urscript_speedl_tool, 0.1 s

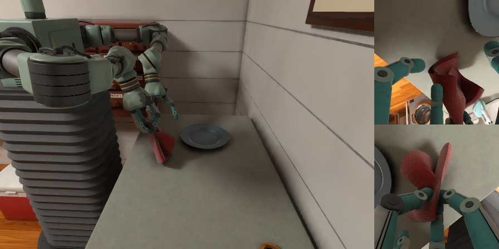R -128 363 648, 32 95 -6, -94 31 -15, 0, tips 0 -13 147, 5 2 147, -5 4 147. L -118 395 790, 14 91 -39, 99 -9 13, 69, tips 0 75 147, 23 -13 146, -23 -13 146. Camera 500, 0 47 88, 100 -1 0

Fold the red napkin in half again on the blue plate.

speedl(in_tool([0.005, -0.057, -0.055, 0.12, 0.14, -0.31]), a=5) # right
rq_move(188) # right
set_thumb([0.000, 0.000, 0.000]) # right
set_index([0.000, 0.000, 0.000]) # right
set_middle([0.000, 0.000, 0.000]) # right
speedl(in_tool([0.015, -0.015, -0.007, 0.06, 0.13, -0.01]), a=5) # left
rq_move(160) # left
set_thumb([0.000, 0.000, 0.000]) # left
set_index([0.000, 0.000, 0.000]) # left
set_middle([0.000, 0.000, 0.000]) # left
